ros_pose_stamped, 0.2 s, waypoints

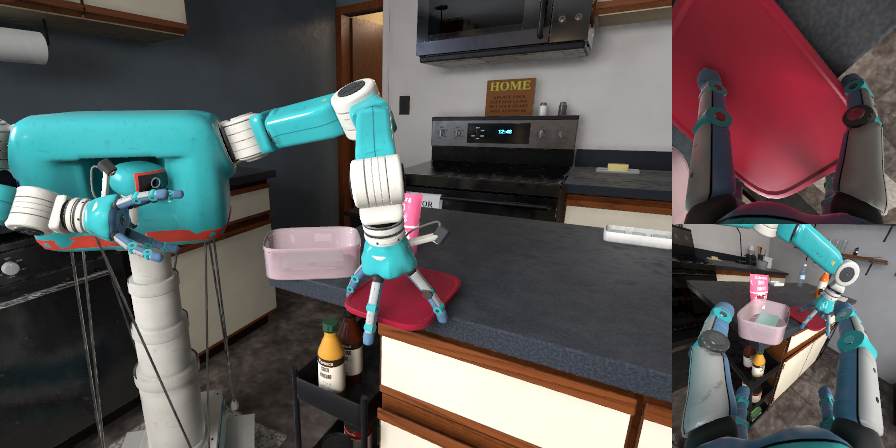R 356 138 117, 8 99 -15, 83 -15 -54, 126, tips 0 -73 123, 73 0 123, 0 73 123, -73 0 123. L 527 499 -1, -14 18 -97, 71 70 3, 126, tips 0 78 120, 84 0 118, 0 -81 118, -86 0 117. Camera 1076 301 299, -95 18 -27, 19 98 -2
right_pose: {position: {x: 0.3565, y: 0.1379, z: 0.1171}, orientation: {x: -0.682, y: -0.333, z: -0.331, w: 0.561}}
right_gripper: {position: 0.1261}
right_thumb: {thumb_x: 0.0000, thumb_y: -0.0726, thumb_z: 0.1231}
right_index: {index_x: 0.0727, index_y: 0.0000, index_z: 0.1235}
right_middle: {middle_x: 0.0000, middle_y: 0.0730, middle_z: 0.1228}
right_ring: {ring_x: -0.0728, ring_y: 0.0000, ring_z: 0.1230}
left_pose: {position: {x: 0.5266, y: 0.4991, z: -0.0011}, orientation: {x: -0.382, y: -0.917, z: -0.057, w: 0.099}}
left_gripper: {position: 0.1261}
left_thumb: {thumb_x: 0.0000, thumb_y: 0.0784, thumb_z: 0.1201}
left_index: {index_x: 0.0843, index_y: 0.0000, index_z: 0.1179}
left_middle: {middle_x: 0.0000, middle_y: -0.0810, middle_z: 0.1184}
left_ring: {ring_x: -0.0858, ring_y: 0.0000, ring_z: 0.1168}

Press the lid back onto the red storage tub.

right_pose: {position: {x: 0.3568, y: 0.1379, z: 0.1169}, orientation: {x: -0.681, y: -0.335, z: -0.332, w: 0.561}}
right_thumb: {thumb_x: 0.0000, thumb_y: -0.0717, thumb_z: 0.1231}
right_index: {index_x: 0.0732, index_y: 0.0000, index_z: 0.1234}
right_middle: {middle_x: 0.0000, middle_y: 0.0729, middle_z: 0.1229}
right_ring: {ring_x: -0.0727, ring_y: 0.0000, ring_z: 0.1231}
left_pose: {position: {x: 0.5251, y: 0.4981, z: -0.0001}, orientation: {x: -0.385, y: -0.916, z: -0.053, w: 0.102}}
left_thumb: {thumb_x: 0.0000, thumb_y: 0.0411, thumb_z: 0.1281}
left_index: {index_x: 0.0854, index_y: 0.0000, index_z: 0.1167}
left_middle: {middle_x: 0.0000, middle_y: -0.0259, middle_z: 0.1268}
left_ring: {ring_x: -0.0800, ring_y: 0.0000, ring_z: 0.1205}
